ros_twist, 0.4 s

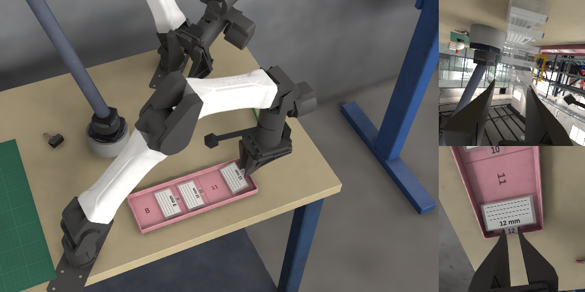R 339 -12 33, -4 -5 -100, -65 76 -1, 19. L 135 129 115, -33 -88 -33, 94 -35 0, 50. Camera 480 -834 1127, -15 62 -77, 96 27 2

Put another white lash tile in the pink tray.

right_twist: {linear: {x: 0.001, y: -0.001, z: -0.013}, angular: {x: -0.01, y: 0.00, z: 0.00}}
right_gripper: {position: 0.016}
left_twist: {linear: {x: 0.000, y: 0.000, z: 0.000}, angular: {x: 0.00, y: 0.00, z: 0.00}}
left_gripper: {position: 0.046}
